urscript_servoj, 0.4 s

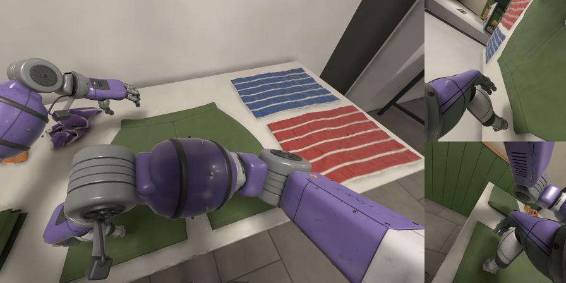R joints 80 -6 -79 114 51 -80 11, 225 229 902, -1 0 -100, -11 99 1, 71, tips 15 4 125, 21 91 126, 4 90 126, -12 90 121. L joints 65 51 -24 91 73 -64 -54, 603 299 913, 38 14 -91, -47 88 -6, 71, tips 15 -4 125, 21 -91 126, 4 -90 125, -12 -90 121. Torso joints 406. Base. Head 0 52. Camera 170 0 1279, 62 0 -79, 0 -100 0
servoj([1.3954, -0.1032, -1.3840, 1.9974, 0.8856, -1.3923, 0.1990]) # right
rq_move(67) # right
set_thumb([0.015, 0.004, 0.125]) # right
set_index([0.021, 0.091, 0.126]) # right
set_middle([0.004, 0.090, 0.126]) # right
set_ring([-0.012, 0.090, 0.121]) # right
servoj([1.1392, 0.8847, -0.4264, 1.5823, 1.2818, -1.1115, -0.9447]) # left
rq_move(66) # left
set_thumb([0.015, -0.004, 0.125]) # left
set_index([0.021, -0.091, 0.126]) # left
set_middle([0.004, -0.090, 0.125]) # left
set_ring([-0.012, -0.090, 0.121]) # left
set_torso([0.406])
set_base([0.000, 0.000, 0.0000])
set_head([-0.0002, 0.9074])

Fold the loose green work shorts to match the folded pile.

servoj([1.4897, -0.2828, -1.5592, 1.7416, 1.0002, -1.1764, 0.0796]) # right
rq_move(93) # right
set_thumb([0.015, 0.006, 0.125]) # right
set_index([0.021, 0.087, 0.126]) # right
set_middle([0.004, 0.088, 0.125]) # right
set_ring([-0.012, 0.088, 0.121]) # right
servoj([1.1368, 0.8598, -0.4451, 1.4455, 1.3673, -1.0994, -1.2752]) # left
rq_move(82) # left
set_thumb([0.015, -0.006, 0.124]) # left
set_index([0.021, -0.088, 0.126]) # left
set_middle([0.004, -0.087, 0.125]) # left
set_ring([-0.012, -0.088, 0.121]) # left
set_base([0.000, 0.000, 0.0001])
set_head([-0.0001, 0.9095])
